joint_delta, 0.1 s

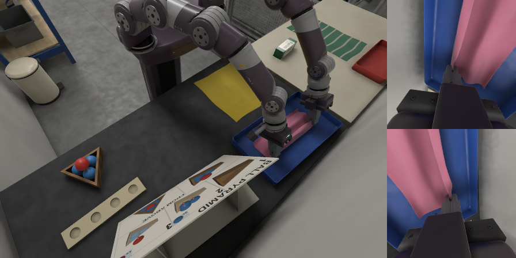R joints -15 65 14 47 -14 30 -62, 683 -51 38, 42 -1 -91, 91 -3 42, 4. L joints 0 64 12 54 2 25 -94, 690 183 35, 42 -2 -91, -91 3 -42, 3. Torso joints 711. Base. Camera 733 -475 698, -40 34 -85, 64 77 0

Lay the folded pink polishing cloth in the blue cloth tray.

R503524490478502504496502 L500522491478499504502497 B500500500
